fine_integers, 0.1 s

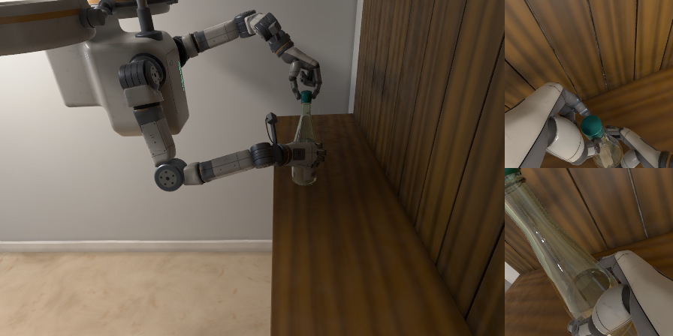R 503 -78 113, 13 90 -42, 99 -14 1, 64, tips 16 4 125, 22 81 125, 5 84 126, -13 86 122, -27 84 110. L 501 -90 294, 1 -35 -94, -100 -3 0, 15, tips 14 -25 124, 16 -67 125, 7 -44 66, -9 -40 59, -21 -40 53. Camera 427 -1026 599, -9 86 -50, 100 7 -7
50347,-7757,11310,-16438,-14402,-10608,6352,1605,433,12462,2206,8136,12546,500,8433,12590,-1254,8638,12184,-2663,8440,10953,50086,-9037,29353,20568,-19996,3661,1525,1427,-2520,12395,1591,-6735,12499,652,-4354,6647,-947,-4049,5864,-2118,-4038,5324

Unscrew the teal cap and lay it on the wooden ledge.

50436,-7845,11148,-16407,-14347,-10592,4859,1629,5562,11565,2064,4966,11838,489,6611,12196,-1253,7828,12111,-2582,8041,11017,50193,-9159,29246,24370,-15901,4181,40,1687,-3799,12099,1720,-5523,12195,651,-4354,6450,-951,-4144,5684,-2109,-4121,5208
